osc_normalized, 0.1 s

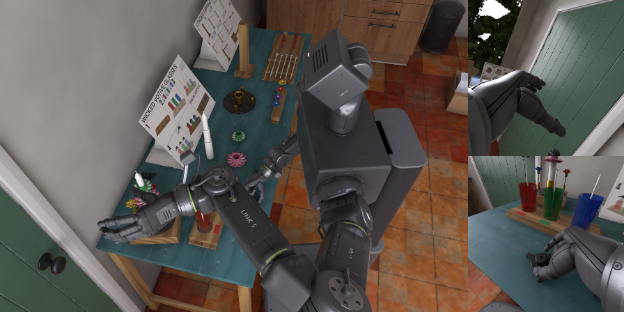R 258 -149 823, 6 58 -81, 100 -10 0, 23, tips 13 15 105, 13 64 105, 5 37 62, -8 34 55, -18 33 50. L 540 234 1450, 91 -33 -26, -39 -90 -21, 81, tips 13 10 103, 18 -89 104, 3 -89 105, -11 -90 102, -24 -88 86. Base. Camera 301 610 2066, 1 -62 -78, -100 4 -5

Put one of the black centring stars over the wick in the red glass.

[0.000, 0.000, 0.000, 0.000, 0.000, 0.000, 0.62, 0.000, 0.007, 0.000, 0.000, -0.006, 0.000, 0.000, 0.000, 0.000, 0.000, 0.000, 0.000, 0.000, 0.000, 0.000, 0.000, 0.000, 0.000, 0.000, 0.000, 0.000, -1.00, 0.000, 0.000, 0.000, 0.000, 0.000, 0.000, 0.000, 0.000, 0.000, 0.000, 0.000, 0.000, 0.000, 0.000, 0.000, 0.000, 0.000, 0.000]
